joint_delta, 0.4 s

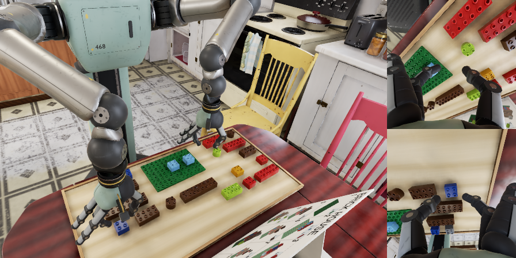R joints 104 20 -126 70 -64 23 -128, 647 -200 830, 0 0 -100, -1 -100 0, 43, tips 0 -32 145, 23 102 130, 0 30 147, -23 102 130. L joints 110 29 -123 104 -64 11 28, 523 169 840, 0 1 -100, 69 72 1, 43, tips 0 31 145, 23 -99 133, 0 -29 147, -23 -97 134. Torso joints 659. Base. Camera 1050 -279 1411, -65 47 -60, 55 83 7

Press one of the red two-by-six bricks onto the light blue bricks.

R486500513491492489489501t500500500i500501499m500499500r500501499 L518608464492488499022501i500496496m500499500r500495495 B500500500
